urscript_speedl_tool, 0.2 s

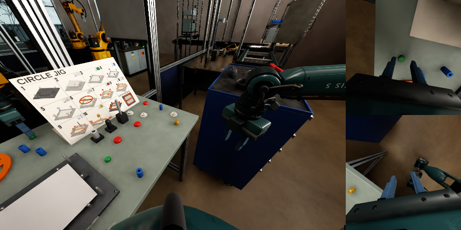R 202 312 253, 0 100 0, 50 0 -87, 39. L -641 372 357, 1 100 -1, 85 -2 -52, 39. Base. Head 0 38. Camera 1264, 0 61 79, 100 0 0

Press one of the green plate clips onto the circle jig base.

speedl(in_tool([0.000, 0.000, 0.000, 0.00, 0.00, 0.00]), a=5) # right
rq_move(165) # right
speedl(in_tool([-0.001, -0.005, 0.003, 0.00, 0.00, 0.00]), a=5) # left
rq_move(165) # left
set_base([0.000, 0.000, 0.00])
set_head([0.00, 0.00])
